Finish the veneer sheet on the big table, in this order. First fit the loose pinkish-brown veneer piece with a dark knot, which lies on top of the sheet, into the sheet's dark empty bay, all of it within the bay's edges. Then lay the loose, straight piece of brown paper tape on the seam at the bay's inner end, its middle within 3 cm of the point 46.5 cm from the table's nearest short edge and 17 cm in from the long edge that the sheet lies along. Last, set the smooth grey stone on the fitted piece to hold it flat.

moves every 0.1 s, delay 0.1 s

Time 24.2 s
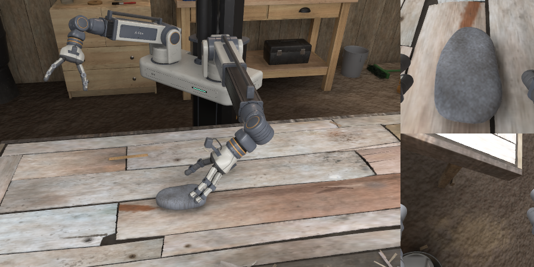C533 R369648571483575436414458473126t500425646i512574647m488574647e398610626 L495670444424561478484516598118t500568646i512433647m488433646e541632483

L487522497
L490517498
L494512499
L497505500
L499503500500500499500
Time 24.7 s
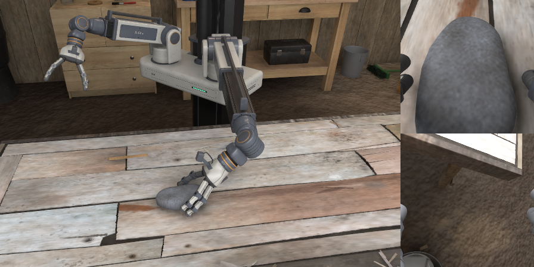C533 R369648571483575436414458473126t500425646i512574647m488574647e398610626 L490679442423560478484515598118t500568646i512433647m488433646e536641481

hold
hold
L499502501t500494500i500504500m500505500
Lt500487500i500512500m500513500
Lt500487500i500512500
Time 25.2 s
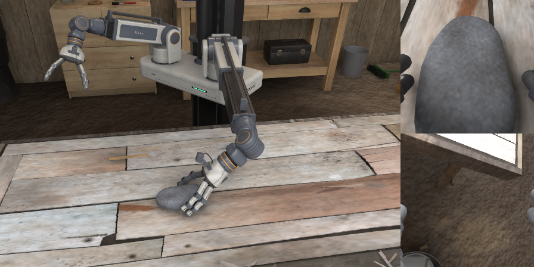C533 R369648571483575436414458473126t500425646i512574647m488574647e398610626 L490680442424561479484514598115t500568645i512436647m488436647e536641480

Lt500489500i500512500m500512500
Lt500492500i500512500m500512500
Lt500494500i500512500m500512500
Lt500493500i500499500m500500501
Lt500492500i500498500m500498500
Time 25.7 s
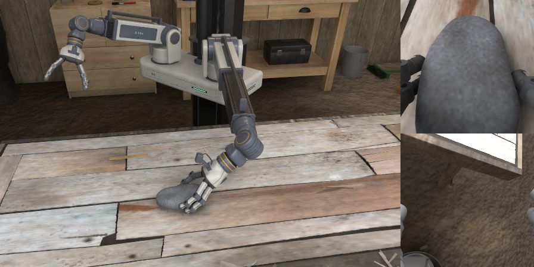C533 R369648571483575436414458473126t500425646i512574647m488574647e398610626 L489680442424561478484515598086t500554645i512451647m488452647e535642480

Lt500490501
Lt500490501
Lt500498501i500504500m500504500
Lt500489500i500513500m500512500
Lt500480498i500521499m500519499
Lt500476497i500520499m500519499
Lt500474497i500521499m500520499
